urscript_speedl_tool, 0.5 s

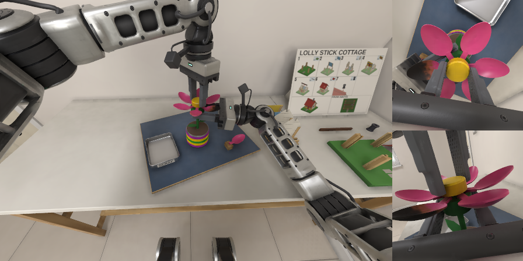R 2 261 354, -99 -3 13, 13 0 99, 44. L 5 219 354, 0 100 0, -61 0 79, 36. Base. Head 0 45. Camera 421, 0 71 70, 100 0 0

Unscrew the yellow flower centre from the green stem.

speedl(in_tool([0.000, 0.000, 0.000, 0.00, 0.00, 0.00]), a=5) # right
rq_move(176) # right
speedl(in_tool([-0.001, -0.001, -0.002, 0.00, 0.00, -2.09]), a=5) # left
rq_move(255) # left
set_base([0.000, 0.000, 0.000])
set_head([0.00, 0.00])
